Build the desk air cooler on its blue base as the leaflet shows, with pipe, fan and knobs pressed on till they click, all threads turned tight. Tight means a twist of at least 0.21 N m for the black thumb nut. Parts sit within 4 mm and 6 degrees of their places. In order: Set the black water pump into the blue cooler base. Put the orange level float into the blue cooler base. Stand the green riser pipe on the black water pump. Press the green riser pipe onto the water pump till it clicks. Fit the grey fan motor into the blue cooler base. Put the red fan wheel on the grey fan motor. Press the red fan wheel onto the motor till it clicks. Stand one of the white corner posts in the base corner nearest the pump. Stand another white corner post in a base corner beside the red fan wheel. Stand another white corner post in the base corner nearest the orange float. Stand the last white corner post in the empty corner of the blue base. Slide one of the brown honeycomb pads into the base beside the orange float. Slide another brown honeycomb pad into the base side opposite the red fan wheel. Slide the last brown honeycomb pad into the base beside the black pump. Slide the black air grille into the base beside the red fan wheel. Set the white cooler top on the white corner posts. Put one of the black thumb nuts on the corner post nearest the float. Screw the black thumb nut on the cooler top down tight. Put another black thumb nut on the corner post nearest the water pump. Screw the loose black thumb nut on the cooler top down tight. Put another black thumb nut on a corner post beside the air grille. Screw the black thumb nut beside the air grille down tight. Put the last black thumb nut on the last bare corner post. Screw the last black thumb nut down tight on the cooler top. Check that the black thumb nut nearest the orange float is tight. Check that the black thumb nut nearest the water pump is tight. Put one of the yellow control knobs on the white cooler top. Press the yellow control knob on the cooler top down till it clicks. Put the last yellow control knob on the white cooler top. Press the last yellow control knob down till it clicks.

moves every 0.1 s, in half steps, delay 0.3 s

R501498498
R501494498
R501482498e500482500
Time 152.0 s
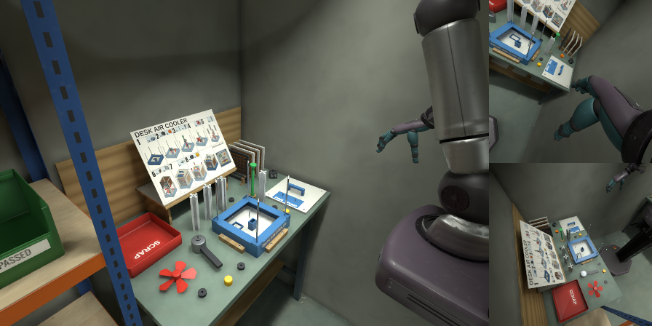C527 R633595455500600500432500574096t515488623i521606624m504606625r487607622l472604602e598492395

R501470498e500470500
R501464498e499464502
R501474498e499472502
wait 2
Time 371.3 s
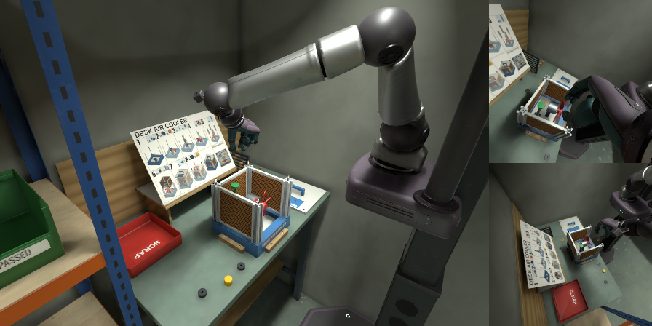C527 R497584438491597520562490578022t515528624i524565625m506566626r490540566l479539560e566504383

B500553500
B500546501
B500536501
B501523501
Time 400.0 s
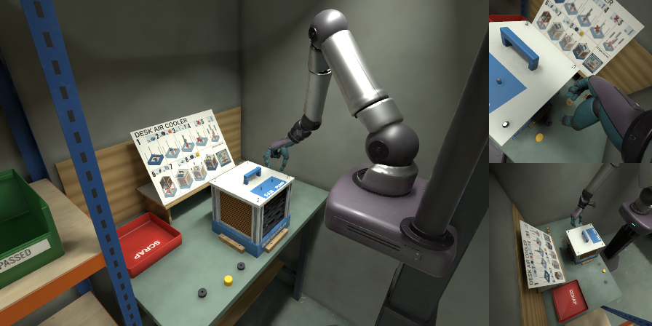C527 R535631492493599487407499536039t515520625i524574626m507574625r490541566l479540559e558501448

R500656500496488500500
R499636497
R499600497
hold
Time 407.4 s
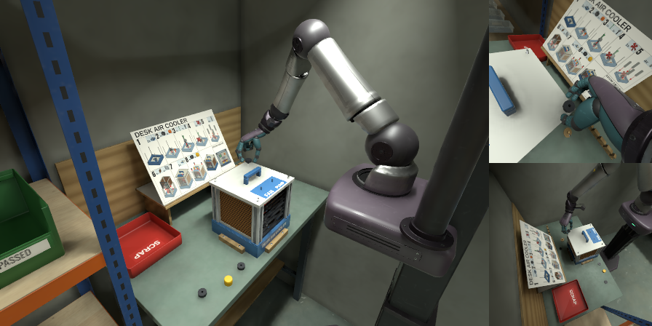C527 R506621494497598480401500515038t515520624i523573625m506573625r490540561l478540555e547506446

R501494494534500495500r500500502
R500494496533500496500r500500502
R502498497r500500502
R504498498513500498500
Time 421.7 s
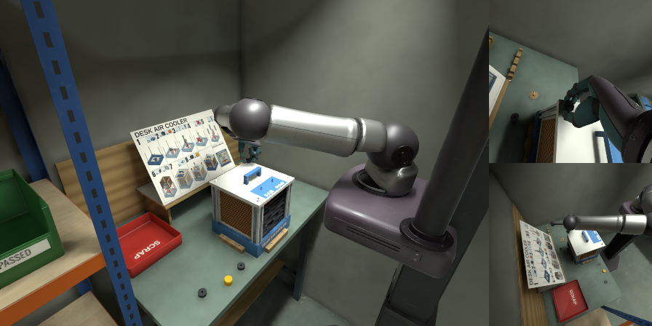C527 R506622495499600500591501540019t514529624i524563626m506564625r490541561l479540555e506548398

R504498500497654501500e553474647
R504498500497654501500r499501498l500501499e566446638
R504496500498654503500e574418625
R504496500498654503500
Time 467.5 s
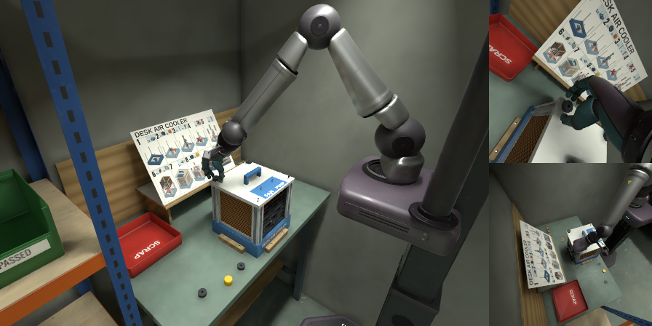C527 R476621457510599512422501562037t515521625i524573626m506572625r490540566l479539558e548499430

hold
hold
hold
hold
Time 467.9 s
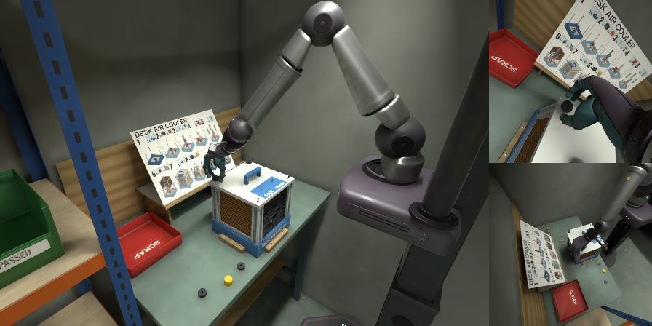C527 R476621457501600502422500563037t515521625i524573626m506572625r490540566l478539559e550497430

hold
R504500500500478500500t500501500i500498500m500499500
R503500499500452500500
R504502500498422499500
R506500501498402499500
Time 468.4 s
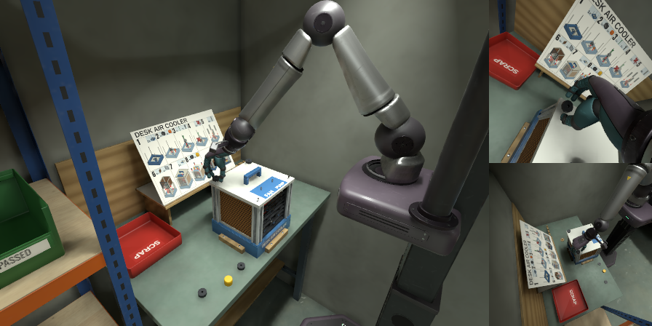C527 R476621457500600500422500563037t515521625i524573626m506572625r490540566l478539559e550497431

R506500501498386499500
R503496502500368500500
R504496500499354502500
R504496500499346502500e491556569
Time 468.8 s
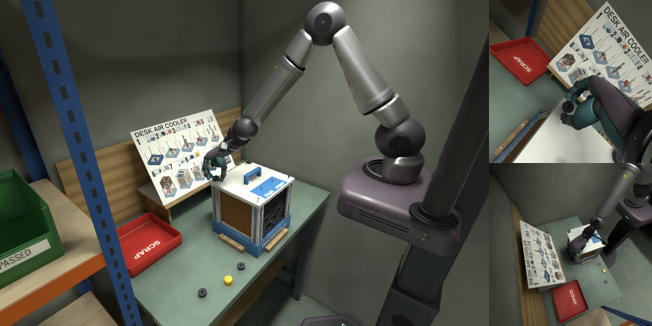C527 R476621456500600500407500536034t515522625i524571626m506572625r490540566l478539559e553498439

R508498502499342502500e454564533
R507500504499340502500e419572495
R505498503497338501500e394582463
R504498500498338499500e379594438
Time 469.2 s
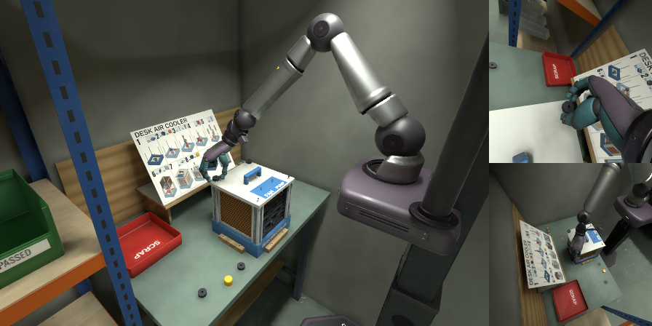C527 R476621456501600501406501466034t515522625i524571626m506572625r490540566l478539559e558503455

R504496498498338499500e376606420
R502496497498338499500e382614409
R501496494498338499500e396616409
R501496494498338499500e412610406
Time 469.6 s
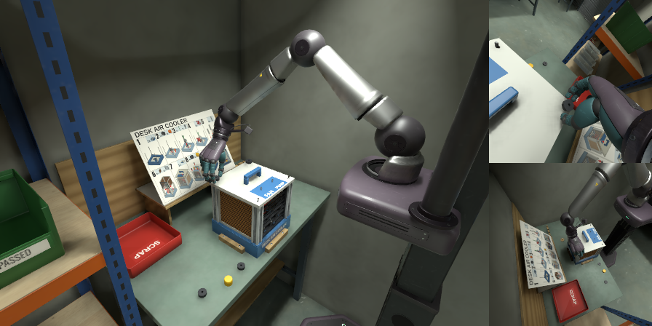C527 R476621457500600501461501408034t515522625i524571626m506572625r490540566l478539559e545514453

R501498494501338498500e425600393
R501498494501338498500e437584373
R500498493501336498500e452566349
R501496491499336497500e464554328
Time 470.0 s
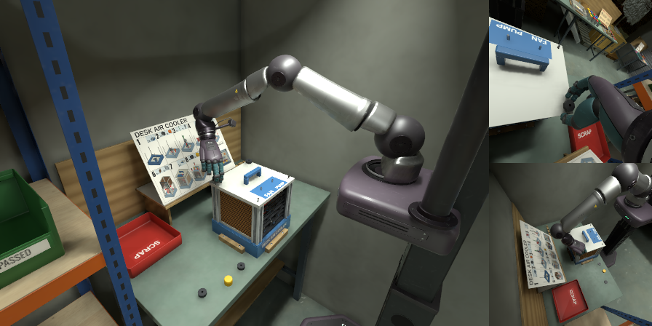C527 R476621458499600500542501409034t515522625i524571626m506572625r490540566l478539559e529530440

R500496493499336497500e481546308
R500496496499338497500e505540292
R499494497501338498500e522542286
R501492498500338500500e540552288
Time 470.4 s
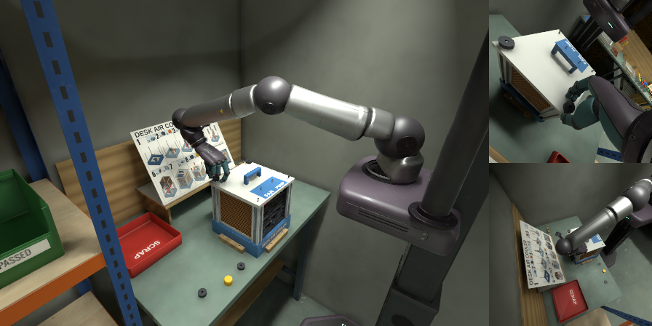C527 R476622457499600500595501470034t515522625i524571626m506572625r490540566l478539559e521540420

R500490500502336501500e559534304
R500488500502336501500e566502339
R500488500503336502500e571452379
R502490501503336502500
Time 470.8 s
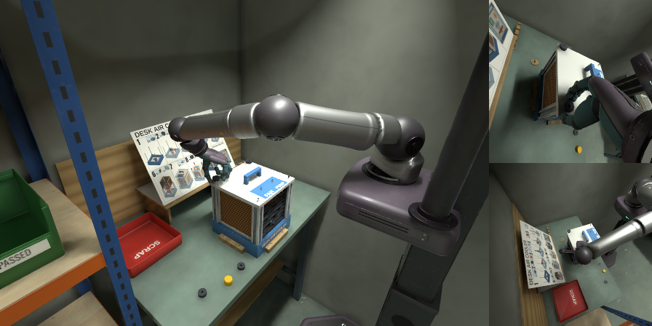C527 R476622457500600499586501550034t515522625i524571626m506571625r490540566l478539559e522546389

R503494499505350503500
R504498498506380501500
R504500498505418503500
R502500497503452502500
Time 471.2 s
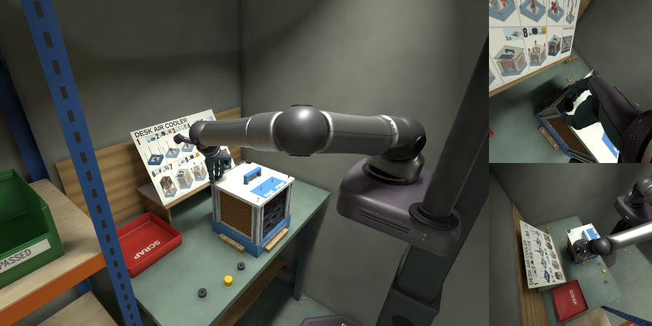C527 R476621457500600498520502598034t515522625i524571626m506571625r490540566l478539559e531542369

hold
hold
hold
hold
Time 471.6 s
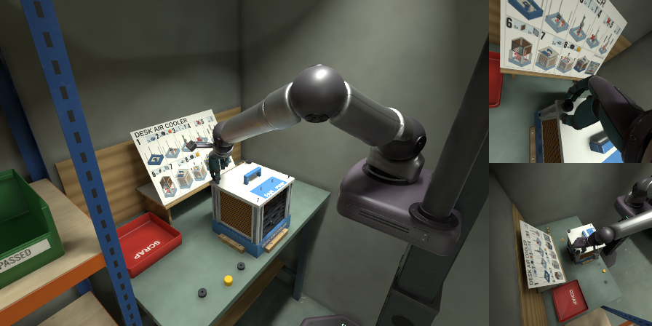C527 R476621457501600500467501595034t515522625i524571626m506571625r490540566l478539559e536526372

hold
R503498502t500505500i500494500m500495500
hold
Rt500505500i500494500m500495500
R503498502502504501500t500505500i500493500m500495500
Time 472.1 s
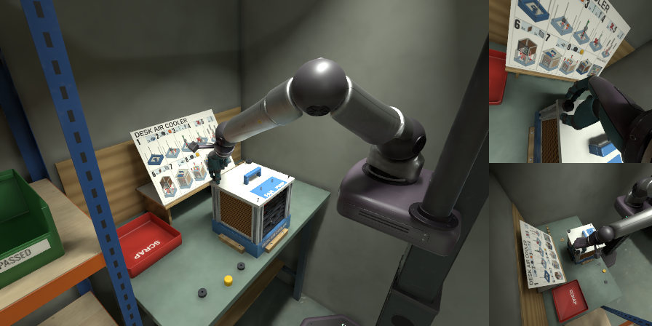C527 R476621457500600500464500593034t515522625i524571626m506571625r490540566l478539559e537524373

R503498502500524500500t499505500i500498500m500495500
R503498499500550500500t499500500m500497500
R503500499500586500500t500507498i499495498m500498499r500500499
R503500499500614500500t502514496i498491497m500495497r500500497l501501498
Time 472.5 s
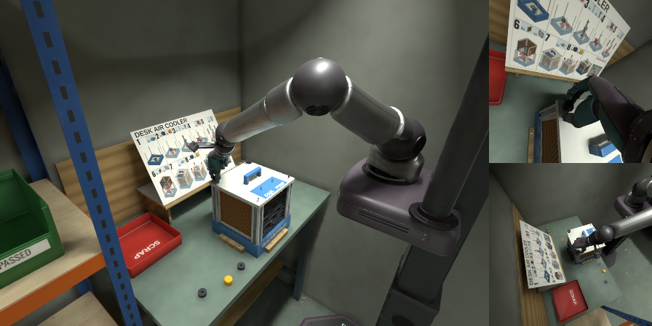C527 R476621457500600500464500593023t516527625i524565626m506566625r490540566l478539559e537524373

R503498499502636501500
R504498500502646501500t504514496i499491498m499495498r500500497l501501497
R504498500500650500500t505516495i499490497m499494497r500500497
R504498500501650498500t505517495i498489497m499493497l500500498
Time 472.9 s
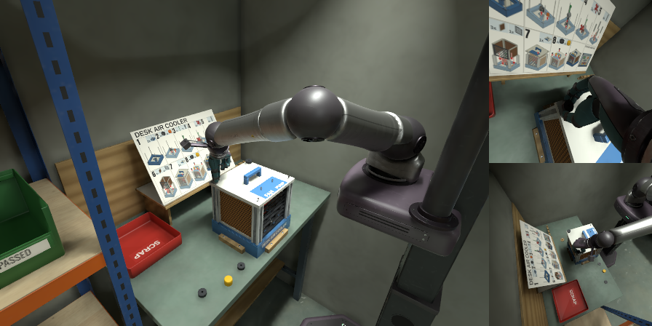C527 R476622457500600499498501600020t513529624i524564626m507564625r490540565l479539559e534538367

R504498500498650499500r500500497l500500498
R504496500498650499500l500500498
R504496500498650499500t505516495r499500497l500501498
R504496500498650499500e472498665
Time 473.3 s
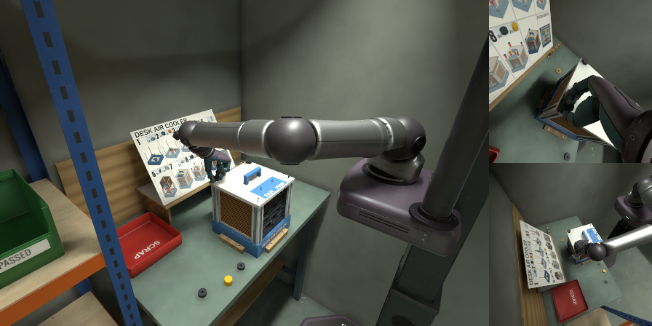C527 R476622457499600500567501574019t514530624i525564626m506564625r491540562l479540556e525552377

R505496503496652500500i498488496r500501498l500501498e489474660
R505496503497652501500e500454645
R505496503496652502500e508444622
R503494502496652502500m500496499r500501499l500501499
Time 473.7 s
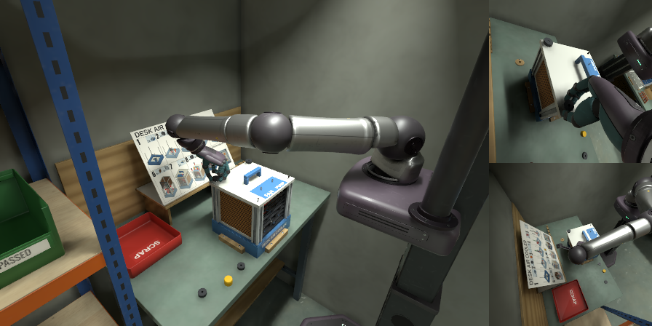C527 R476622457499600502600501506019t515529624i524564626m506563624r490540559l479541553e518555400

R503496502496652502500
R502496501496652502500
R502496501496652502500t505518495i498490497r499501499
R502496501499652502500
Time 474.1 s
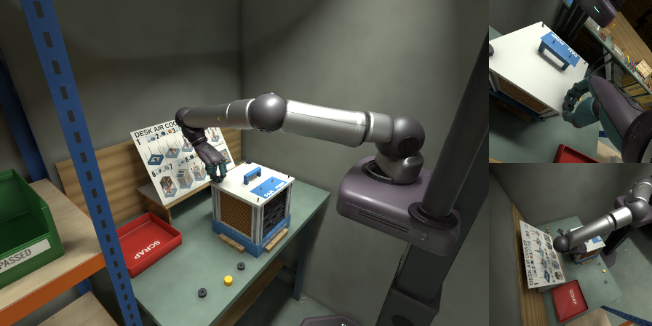C527 R476622457500600502575501434019t514529624i524563625m505562624r490541557l478541552e519548418

R503496502499652502500
R504496500499654502500
R504496500499654502500
R504496500501654503500
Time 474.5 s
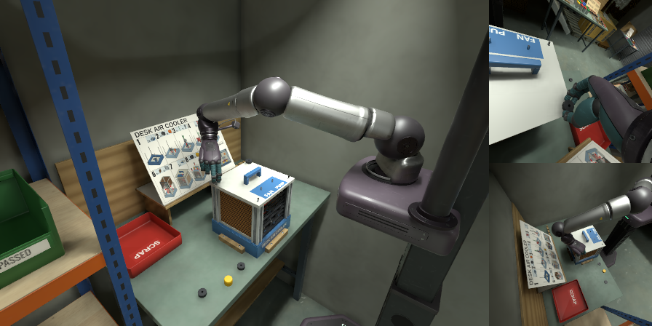C527 R476622457500600501507501400019t514529624i524563626m505563625r490542556l478542551e521538420

R504496500501652503500
R504496500501652503500e536446395
R504496500501652503500
R504496500501652503500
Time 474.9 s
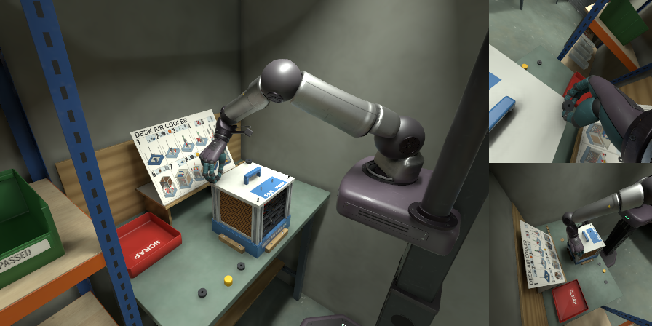C527 R476622457501600500434500425019t515529624i524563626m505563625r490543556l478542551e525527412

R504496500502644501500e543478388
R506496501500636500500e543472414
R504496500502610501500e540468449
R504494500502572504500
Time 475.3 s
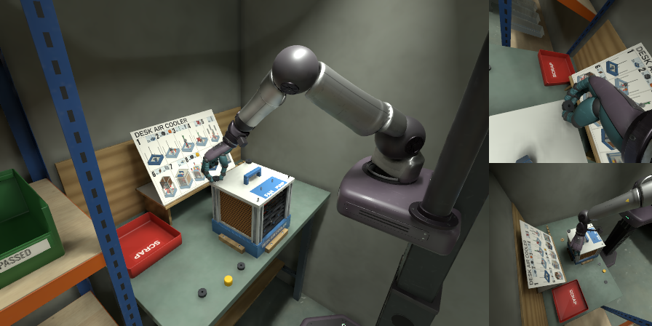C527 R476622457500600500400500493019t515529624i524563626m505562625r490543556l478542551e531519396

hold
hold
R504496500502506501500
Rt505512497i498491497m501497499
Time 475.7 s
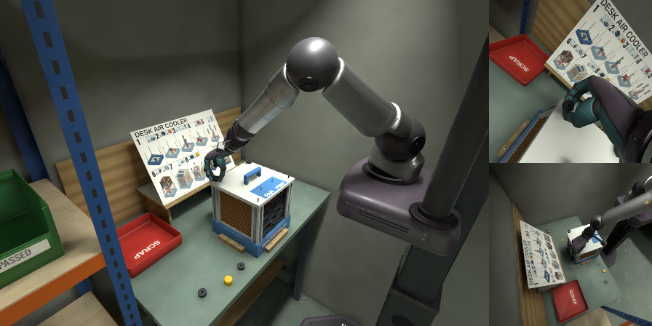C527 R476622457501600499414501552019t515529624i524564626m505563625r490543556l478542551e536515386

hold
hold
R503494499500496500500t502506499i500495499m500498500
R503492499500490500500t499500500i501500500m499500500
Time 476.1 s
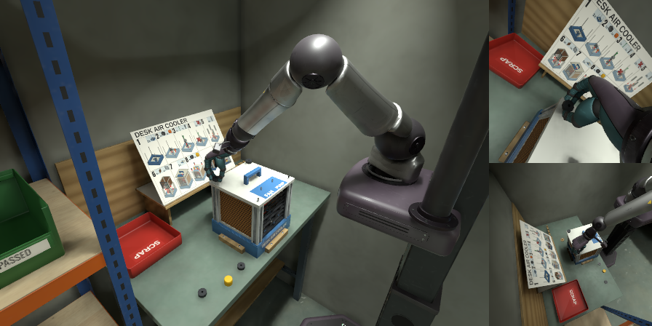C527 R476622457499600500418500557020t515529624i524564626m506563625r490543556l478542551e537514386

R503494499500470500500t499498500i500502500m499502500
R503494499500446500500t500496500i499504500m500504500
R504496500500410500500t500493499i499508499m500507499r500499502l500499501
R503498502500378500500t500495499i500506499m501507499r501497503l501498505e465514584
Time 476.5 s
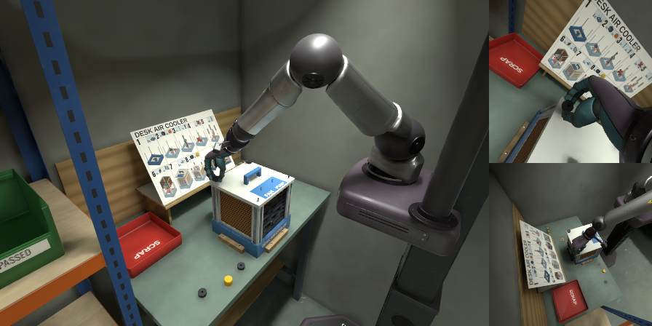C527 R476621457500600500417500556021t515528625i524565626m506564626r490543556l478542551e537514386

R502498504502356501500t500498500i500503500m501504500r500498506l500499503
R503498502501346503500r500499504l501498503
R506498501499342502500l501498503
R507498500497340501500r500500502e460560607
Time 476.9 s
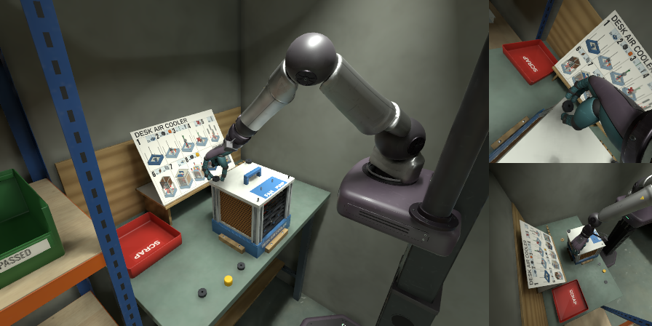C527 R476621456501600500402501522034t515522624i523572625m506571625r490541558l478541553e535514393

R508498502498340499500r500500502l500500502
R508500502498340499500r500500502l500500502
R510500503498340499500r500500502
R510500503499342497500r500500502
